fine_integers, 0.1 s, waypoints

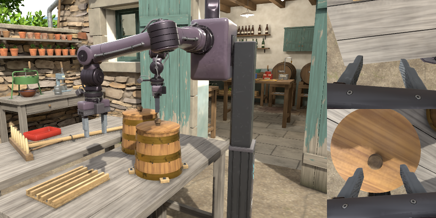R 302 101 326, 0 0 -100, 37 -93 0, 64. L 371 528 311, 0 0 -100, -38 -93 0, 64. Base. Camera -246 1355 594, 37 -91 -19, -93 -38 -1
30203,10150,32555,30843,5925,-33,6415,37137,52817,31122,-30805,6072,-13,6427,0,0,0

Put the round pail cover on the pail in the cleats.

32599,1891,34609,30865,5986,17,6415,37159,52817,31136,-30792,6172,-84,6427,-30,47,-1
